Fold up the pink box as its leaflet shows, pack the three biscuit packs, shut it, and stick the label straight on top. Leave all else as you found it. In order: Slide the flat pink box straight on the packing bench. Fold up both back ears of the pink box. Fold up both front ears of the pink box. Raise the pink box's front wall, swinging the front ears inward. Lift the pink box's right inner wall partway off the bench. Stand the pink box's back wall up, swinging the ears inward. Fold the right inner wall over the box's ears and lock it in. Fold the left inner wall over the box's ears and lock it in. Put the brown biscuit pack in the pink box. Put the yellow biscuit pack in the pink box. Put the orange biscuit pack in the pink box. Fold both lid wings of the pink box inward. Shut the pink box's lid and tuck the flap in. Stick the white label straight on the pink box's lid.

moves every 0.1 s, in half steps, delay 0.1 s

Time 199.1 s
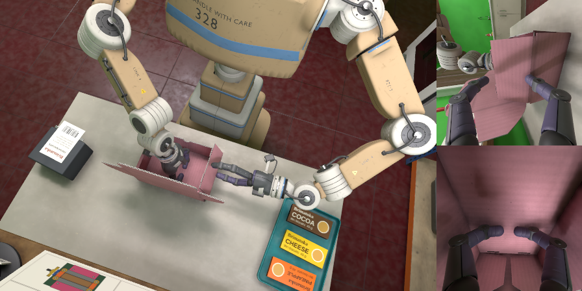C568 R486714309525596491531501595015t500483627i500515627e446619360 L512683301406517531516599494060t500536645i500459646e617639313

L500504504t500521501
L500502504501500503500t500525500
Lt500526499i500490500
Lt500527499
Lt500525499i500501500
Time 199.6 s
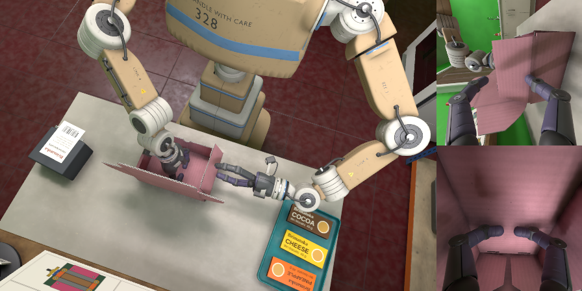C568 R486714309525596491531501595015t500483627i500515627e446619360 L513683301405509531509600496067t500537645i500454647e617642314

L496514505t500506495i500512489
L494518504t500503494
L494518504t500502494i500505494
L494514504502500501500t500502497i500500501
L495512502501500503500t500502501i500506500
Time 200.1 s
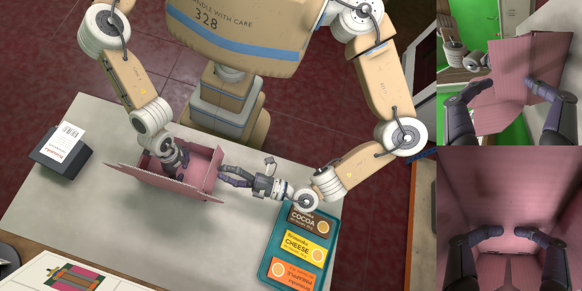C568 R486714309525596491531501595015t500483627i500515627e446619360 L512685301405510531509600496052t500532638i500464637e616643314

L493512501503498504500t500498501i500514497
L492510503t500492499i500520494
L489508504t500493498i500511496
L489506504t500497497i500504496
L492504503t500511498i500484501
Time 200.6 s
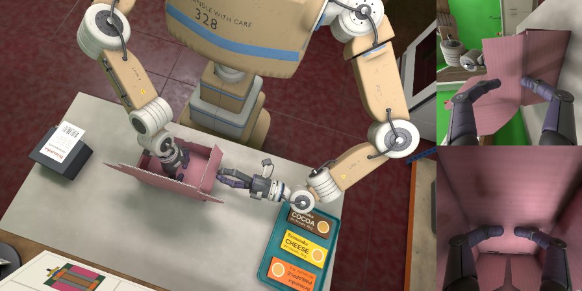C568 R486714309525596491531501595015t500483627i500515627e446619360 L511688301405507530507600498030t500526636i500480634e614647315

L495502502t500513498
Lt500512499
Lt500507499
Lt500503500
hold
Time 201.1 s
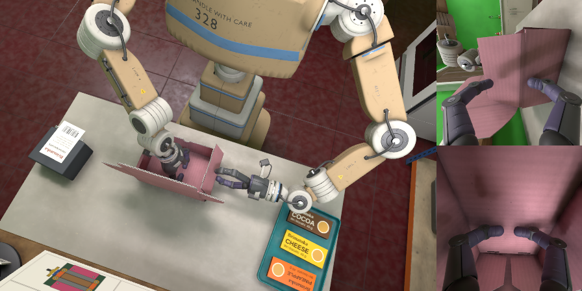C568 R486714309525596491531501595015t500483627i500515627e446619360 L510689301405507530507600498058t500539633i500465635e613647315

Lt500499500
L496500505495500493500t500499501
L490502506487500480500t500499502
L487506509478500472500t500499502
L488508512474498467500t500499502
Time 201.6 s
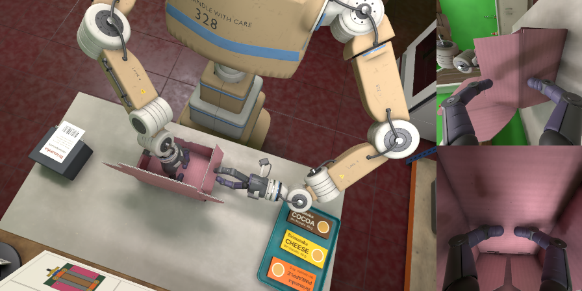C568 R486714309525596491531501595015t500483627i500515627e446619360 L509690301406514530513599494058t500539633i500464635e613644313

L488512512469496467500t500496499i500501500e496444480
L487516514469496467500t500494499i500506499e488454483
L486518511468496465500t500490497i500514496e481462484
L485522508468494465500t500486496i500523492e475464483
L483522503467490464500i500518493
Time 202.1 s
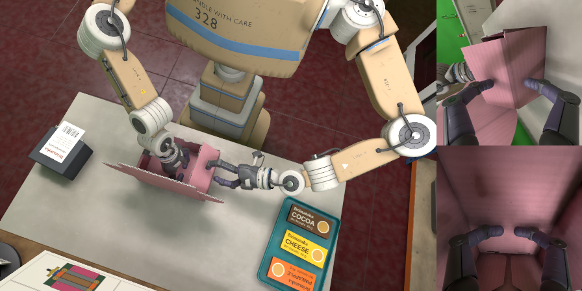C568 R486714309525596491531501595015t500483627i500515627e446618360 L506694303414547519541586471046t500532633i500469634e612632309

L485520499467488462500t500491494i500515491
L485520499468486460500t500503501i500498500
L485522499466482456500t500506502i500494502
L487522500465478454500
L489522499464476451500t500503502i500497502
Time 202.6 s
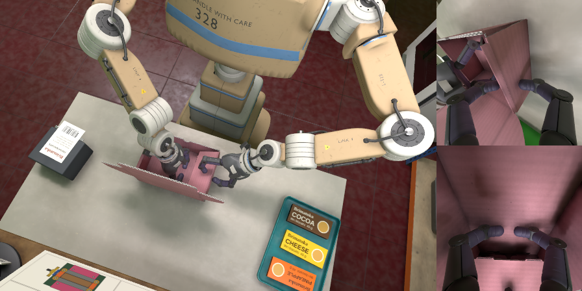C568 R486714309525596491531501595015t500483627i500515627e446619360 L503701302435576492571555456033t500525629i500475630e599623304

L490522497464474451500t500496499i500504499e328468514
L492524494465472449500t500493498i500508497e313476538
L496522494467470453500t500490496i500515494e325496557
L500518496472472462500t500488495i500519491e352500570
L502514496477478473500t500488495i500518492e391502563
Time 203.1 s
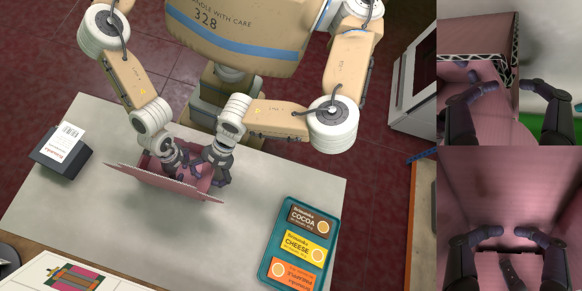C568 R486714309525596491531501595015t500483627i500515627e447619360 L503707300477587457593507465027t500522628i500478629e559617309

L503512499483488489500t500489496i500515494
L504510500489496499500t500489497i500513496
L504508502496500505500t500489497i500513496
L501506503499502506500t500489497i500513496
L499506502503504508500t500489497i500514495
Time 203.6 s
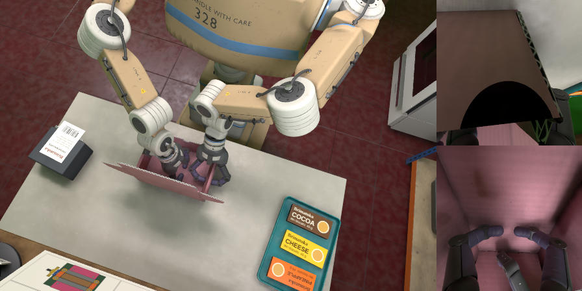C568 R486714309525596491530501595015t500483627i500515627e447619360 L504709298490582443596493473013t500516626i500486626e545617317

L499506502506508514500t500488496i500515494
L499504502509512522500
L500502500510516525500
L500502500510516525500
L501500498507512517500t500489496i500517490
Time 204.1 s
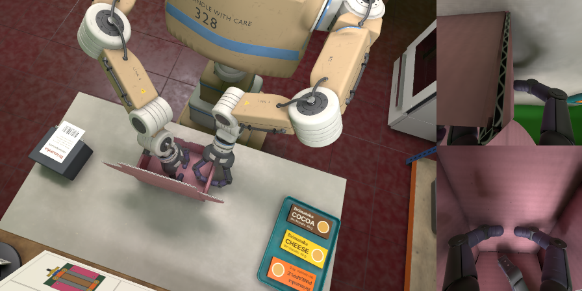C568 R486714309525596491531501595015t500483627i500515627e447619360 L504709298473581448593508463010t500513627i500487629e556616310

L501500498502502505500
L502502501501496498500t500490497i500519488
L501502503500496496500
L503502504
hold
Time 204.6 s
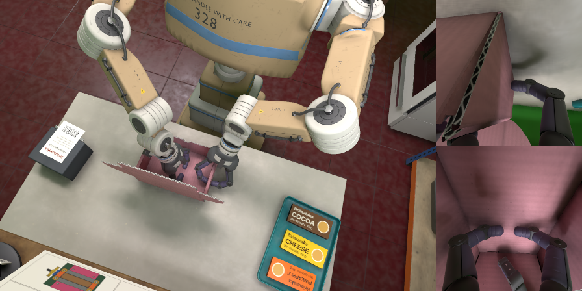C568 R486714309525596491531501595015t500483627i500515627e447619360 L505709298467580450591513460007t500510627i500486630e562616308

L501502503502498501500
hold
Li500520487
R494494508504506497500
R486468511508516493500
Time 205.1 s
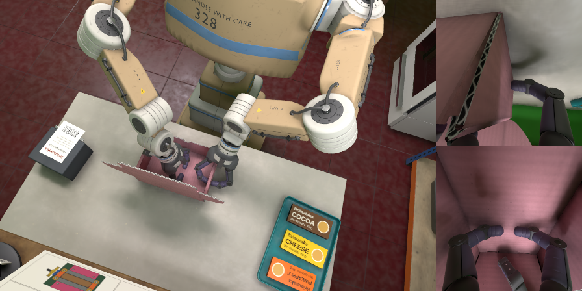C568 R486714309525596491531501595015t500483627i500515627e447619360 L505708298468580450591512461007t500510627i500486630e561616308

R482442509511530486500t500498502
R487426505514542476500t500499500
R496432503516548472500
R504440500519550471500
R512450497519550471500
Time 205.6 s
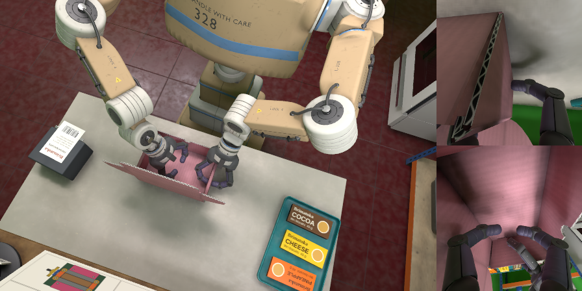C568 R483701310537593492555485582023t500480630i500519630e435614363 L505708298468580450591512461007t500510627i500486630e562616308

R513454495519550471500
R515454496519550471500 Lt500492497i500520486
R521454494519550471500
R529460490519550471500t500505500i500495500
R544466483519552471500e490524506
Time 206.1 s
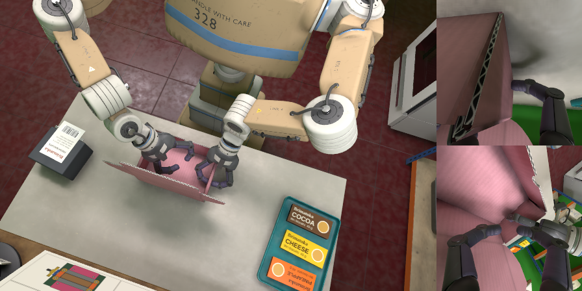C568 R487689309554583486578457546023t500479630i500519630e425617367 L505708298468580450591512461007t500510627i500487630e562616308

R563476475516548472500t500505500i500495500
R583486467514544476500t500503500i500495500
R594496462513540478500t500502500i500495500
R594500462512536479500t500503500i500495500
R575510470510528485500t500503500i500495500
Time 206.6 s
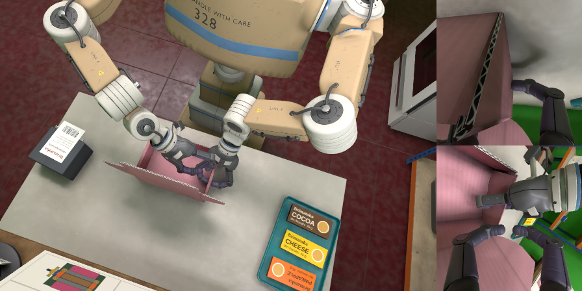C568 R505683301564572473576435505010t500486630i500512630e430625366 L505708298468580450591512461007t500510627i500487630e561616308

R546526483504518491500t500504500i500495500
R521532493500510496500t500504500i500495500
R505528498t500504500i500496500
R498524504t500504500
R497524505500500500500t500504500
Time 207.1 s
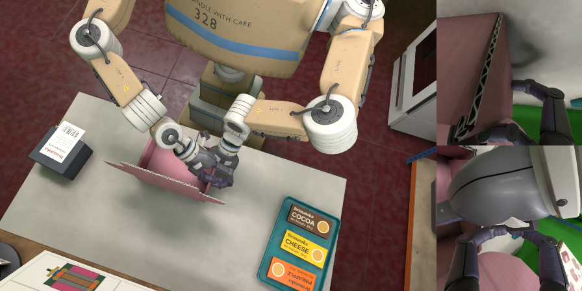C568 R516689295565568466570429490000t500492630i500506631e439632364 L505708298468580450591512461007t500510627i500487630e561616308

R497530505t500500499i500495497
R497536505i500493497
R496540507i500493497 L496502507t500496499i500510494
R495542506t500496501 Lt500500499i500501500
R497540505 L494500508t500502500i500498500
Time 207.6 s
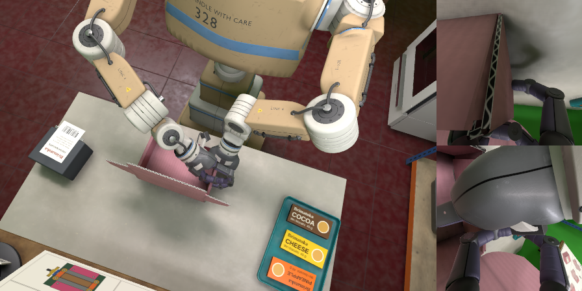C568 R516691295564569466571430491000t500498628i500509631e440633363 L506709298468580450591512461005t500510628i500489629e562617308

R497538505t500495501i500493497 Lt500504500i500496500
R497540505 L496500507t500504500i500495499
Rt500494501i500493498 L497500505t500502500i500496500
R497526505t500493502
R500498500500500500500i500493498 L501498498500500500500t500500499
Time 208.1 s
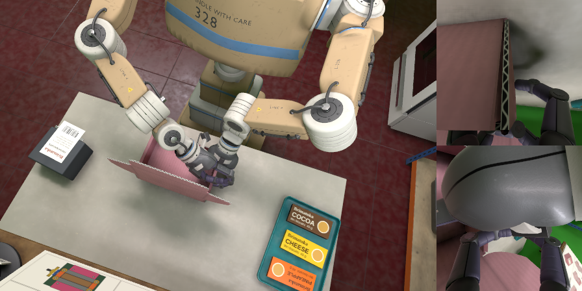C568 R516692295562570466572431490000t500499627i500511631e441632363 L505709299468581450591512461015t500516629i500485629e561617308

Rt500492502i500496499
Rt500493502i500501500
R502504505i500504501 L502496505t500501501i500499500
Rt500495503 Lt500502502i500498501
Rt500491503i500506500
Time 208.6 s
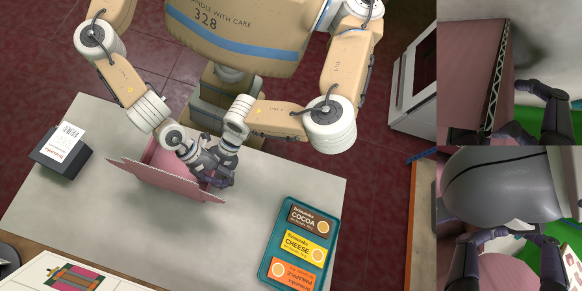C568 R516691295561571466573432490000t500493627i500509630e441631363 L505709298468581450591512461016t500516628i500484629e561617308

R497486510499498493500t500483505i500510500
R490464515500496487500t500482505i500508500
R463460526503496481500t500486503
R431474537505498480500t500498499
R411488546506498478500t500505498
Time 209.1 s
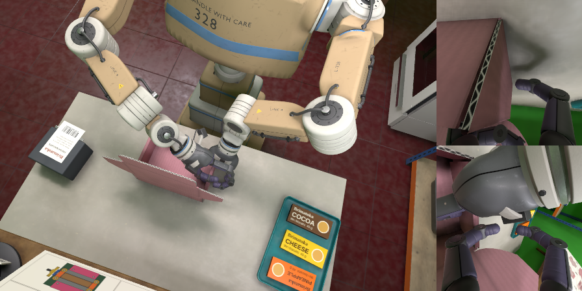C568 R513686297567567467568427491027t500475632i500519631e434632365 L505709298468581450591513461019t500518630i500482630e561617308

R407494548508498479500t500506498i500499500
R406496547507496481500t500505499
R409494545507496481500e436504553
R421496539506498483500
R439496533506498487500
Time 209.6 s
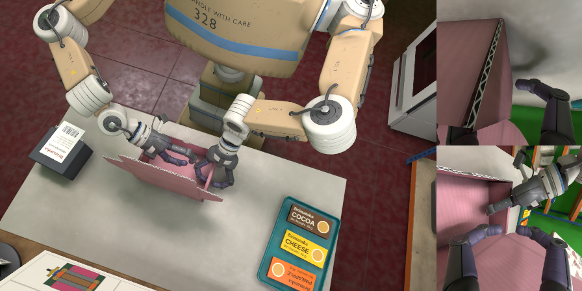C568 R489684308578556472554417487021t500481630i500518631e412636379 L505709299468581450591513461019t500518630i500482630e561617308

R465498521504498491500
R487498509
hold
hold
hold
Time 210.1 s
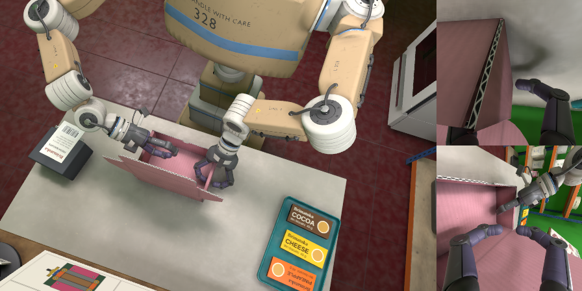C568 R480683313582551474549414484020t500481630i500518631e407637385 L505709299468581450591512461019t500518630i500482630e561617308

hold
R488492512489486517500 L497472501499500497500t500503500i500498500
R472486520477472533500 L495444502501502494500
R464484524472464540500 L498418504506500492500
R464486527472464540500 L506410505512502490500i500498500
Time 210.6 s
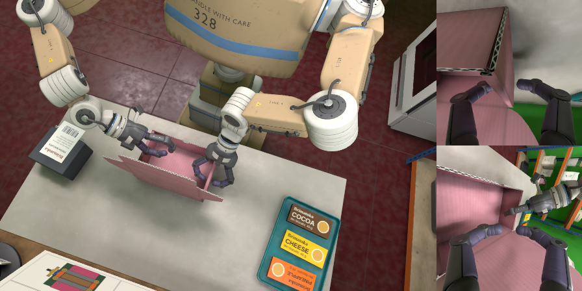C568 R476682315577560478562421500020t500481630i500518631e406632384 L504702299470582451591510460023t500520630i500481630e561613308

R464486527474462540500 L522416504514520489500e560430491
R464488527474462540500 L537432502516542490500e599444484
R465492525474462539500 L547448500515554492500
R463496526475460537500 L549456500513560491500
R461500525479456534500 L549462500512560493500
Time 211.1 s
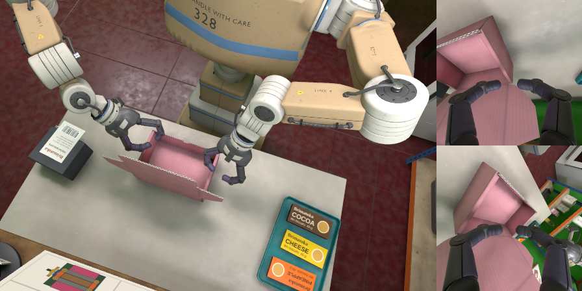C568 R466681322559579484577451541020t500481630i500518631e404617384 L512684300466589471577509437026t500521630i500479630e578597306

R458504526479454534500 L547460499512562493500
R458508526482454531500 L545462500512560493500
R457512528483452530500 L545462500512560493500
R457514528485450531500e508466497 L544464501512556493500
R456516525485450531500 L540466500511552492500
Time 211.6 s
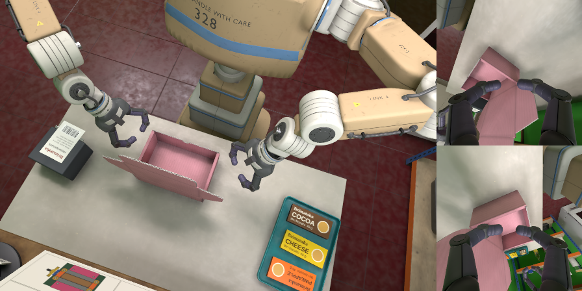C568 R454684328540591489561482577020t500481630i500518631e404608385 L524675300464593501534514407026t500521630i500479630e600594308

R459516525487452527500 L524478501507532495500
R462514524489458523500 L507492504503512499500
R476508517494474517500
L501498503
R501498503499498502500
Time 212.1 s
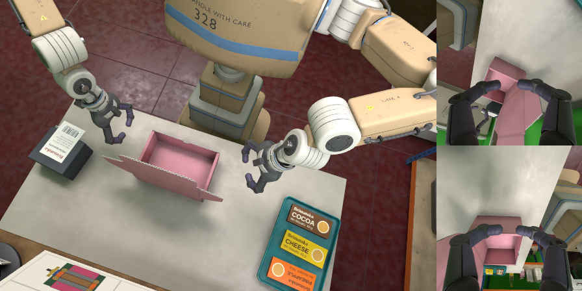C568 R445687333524597492533500594020t500481630i500518631e404603386 L528672300467594511516517403026t500521630i500479630e602592309

hold
hold
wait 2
L501500503
L503500504e493494501
Le493494501
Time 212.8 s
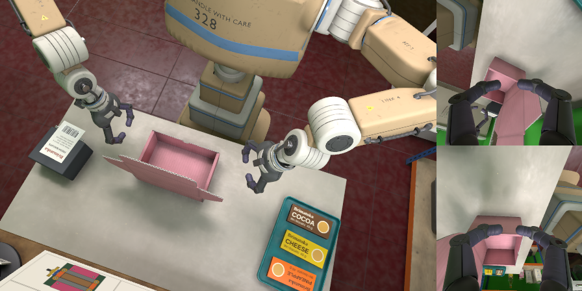C568 R445687333524597491533500594020t500481630i500518631e404603386 L528672300467594511516517403026t500521630i500479630e602592309

hold
hold
hold
R502498501 L503498499
R504498495 L505498494 B498497499
R511498487 L510498489 B496494499
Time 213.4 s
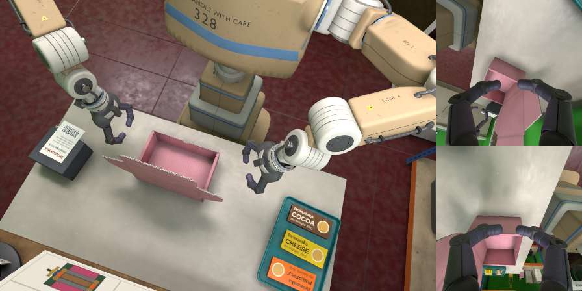C568 R445687333524597491533500594020t500481630i500518631e404602386 L528672300467594511516517403026t500521630i500479630e603591309

R512496484 L512496488 B494492499
R513496482500498500500 L514496485 B492490498
R515498478 L516498481 B492489498
R514498480 L516498481 B493490498
R511498481 L512498484501498498500 B494491498
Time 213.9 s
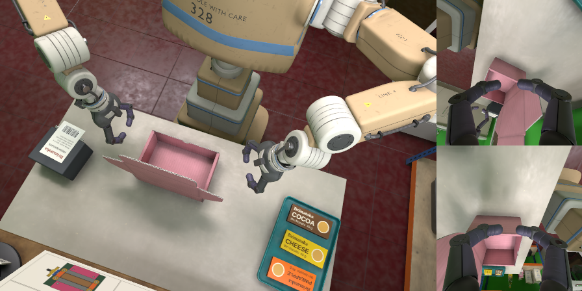C568 R445687333524597492533500595020t500481630i500518631e406603386 L528672300467594511515517403026t500521630i500479630e601592314

R509498487 L510498489 B495494499
L506496496 B497497500
R504496502
L502498501
hold
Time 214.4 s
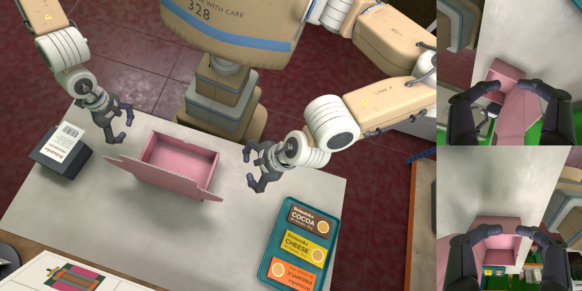C568 R445687333524597492533500594020t500481630i500518631e407603387 L529672300468594512516518403026t500521630i500479630e600592316

hold
hold
Rt500499501i500501501
Rt500491508i500509508
Rt500475516i500527516
Rt500456515i500542515
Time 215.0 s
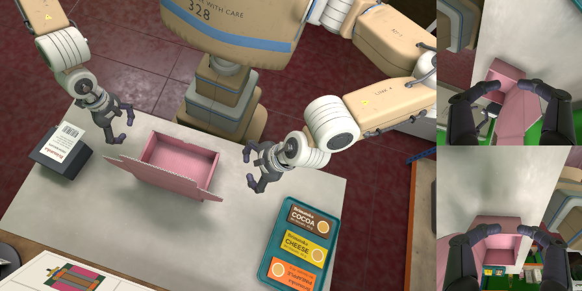C568 R445687333524597492533500594031t500476636i500524636e407603387 L528672300468594512516517403026t500521630i500479630e600592316

Rt500458507i500544507
Rt500472500
Rt500486498i500515498
hold
hold
